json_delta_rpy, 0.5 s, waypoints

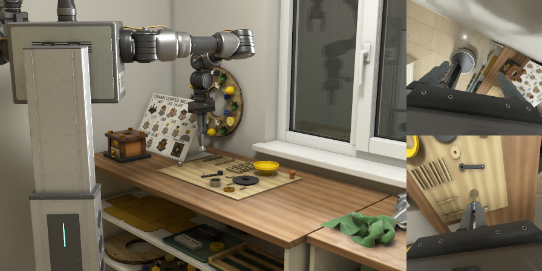R 386 -458 195, 0 0 -100, -59 81 0, 7. L 409 307 563, -1 1 -100, 79 -61 -1, 110. Base. Camera -1752 -443 666, 97 -1 -23, -1 -100 -1

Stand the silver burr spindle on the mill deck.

{"right": {"position": {"x": 110.0, "y": 146.5, "z": 31.4}, "rotation": {"roll": 0.3, "pitch": 0.0, "yaw": 6.7}, "grip": 0.00}, "left": {"position": {"x": -0.4, "y": 0.4, "z": 0.0}}}
